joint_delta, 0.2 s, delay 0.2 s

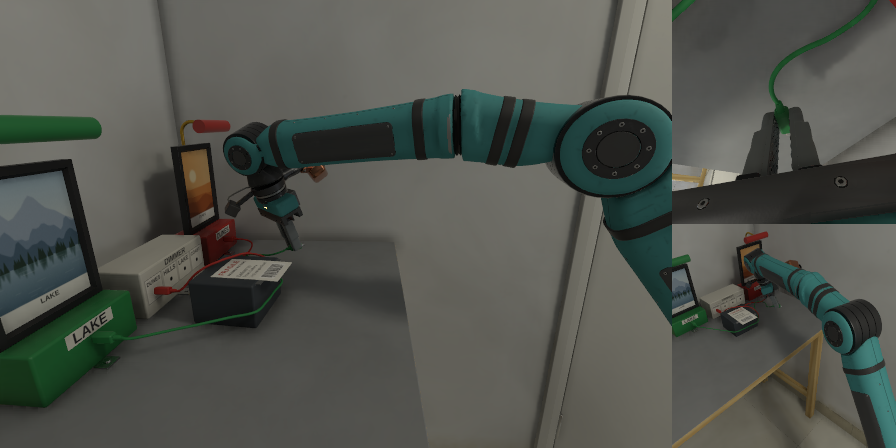R joints -5 31 65 -18 95 121, 920 14 57, -15 -32 -94, 90 -43 0, 12. Camera 506 595 308, 45 -85 -28, -89 -46 -2

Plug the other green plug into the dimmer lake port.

R484498491476443310488
